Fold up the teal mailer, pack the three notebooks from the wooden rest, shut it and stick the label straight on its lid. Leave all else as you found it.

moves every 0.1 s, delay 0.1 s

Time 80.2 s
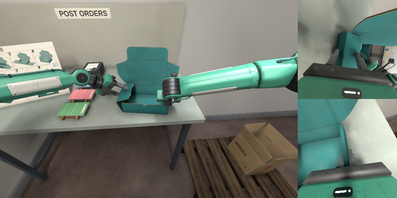C541 R527612374505582558600500490010e608536319 L466599377568564535570429494054e361550296 E501541

L514501502505497516500
L507503501505497516494
L502505499505497515500
L502506499505498515500
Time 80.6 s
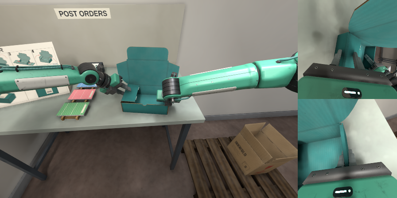C541 R527612374506582558599500490010e607536319 L470599378552574542583445494037e368540302 E501541

L501506499505498514500
L501507499506498515495
L500508499506498515500
L501510499505499514500
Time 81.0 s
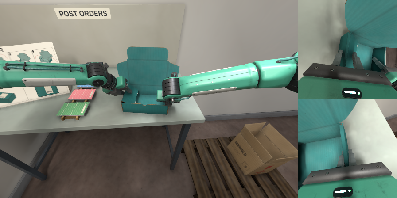C541 R527612374506582558599500490010e608536319 L470602378533579551594466493033e376532307 E501541

L500512499505499514500
L500513499505499514493
L499513499504500514500
L499513499502500512490
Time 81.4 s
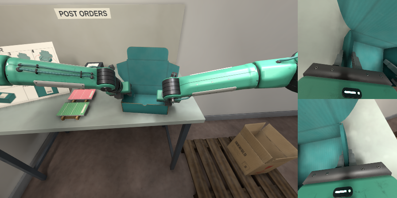C541 R527612374506582558599500490010e608536319 L470605378518580557598483493027e381531310 E501541

L498510499500500509500
L498507499499500506490
L496505499499500504500
L496504499499500503500
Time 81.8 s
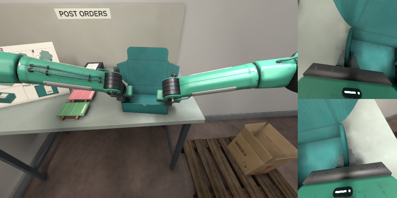C541 R527612374506582558599500490010e607536319 L469608378506580559600498493015e386529314 E501541

L496507499
L497512499e502504504
L497516499499500500497e501506504
L498518500
